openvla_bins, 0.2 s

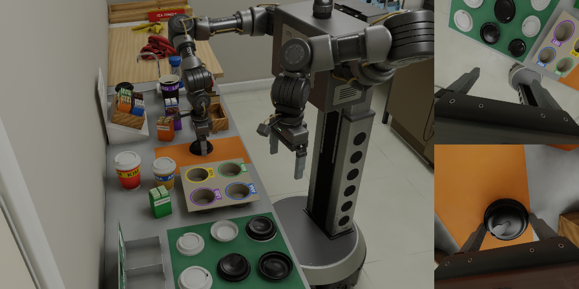R -60 5 1646, 4 82 57, -20 -55 81, 90. L 179 44 1107, 3 82 57, -41 -51 76, 110. Base. Camera 955, -3 -82 -57

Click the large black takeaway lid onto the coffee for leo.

128 128 128 128 128 128 209 128 128 128 128 128 128 255 128 128 128
